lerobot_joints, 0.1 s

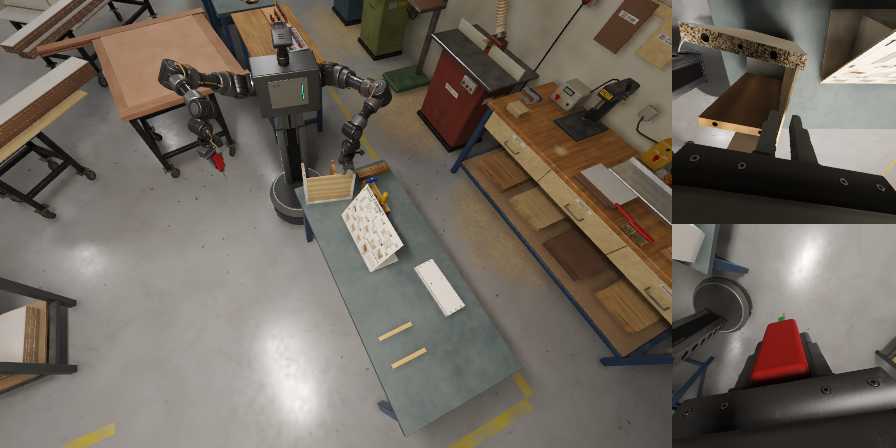R joints 144 41 -141 95 -77 36 -96, 506 -425 507, 0 0 -100, 72 -69 0, 42. L joints 108 29 -123 100 -57 15 65, 544 215 292, 0 -13 -99, 100 -9 1, 16. Torso joints 871. Base. Camera 1526 -146 1575, -45 16 -88, 26 96 4
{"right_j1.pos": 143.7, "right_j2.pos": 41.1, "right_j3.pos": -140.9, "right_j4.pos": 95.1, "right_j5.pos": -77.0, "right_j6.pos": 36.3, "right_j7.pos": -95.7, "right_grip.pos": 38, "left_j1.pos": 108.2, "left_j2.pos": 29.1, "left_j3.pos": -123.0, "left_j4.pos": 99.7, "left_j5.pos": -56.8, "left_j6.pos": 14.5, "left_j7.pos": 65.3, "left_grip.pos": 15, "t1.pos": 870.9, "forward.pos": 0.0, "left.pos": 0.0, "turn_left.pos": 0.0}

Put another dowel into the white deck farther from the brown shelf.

{"right_j1.pos": 143.9, "right_j2.pos": 41.0, "right_j3.pos": -140.7, "right_j4.pos": 95.4, "right_j5.pos": -77.1, "right_j6.pos": 36.4, "right_j7.pos": -95.4, "right_grip.pos": 29, "left_j1.pos": 111.6, "left_j2.pos": 35.7, "left_j3.pos": -122.1, "left_j4.pos": 102.9, "left_j5.pos": -57.0, "left_j6.pos": 18.8, "left_j7.pos": 60.0, "left_grip.pos": 15, "t1.pos": 870.9, "forward.pos": 0.0, "left.pos": 0.0, "turn_left.pos": 0.0}
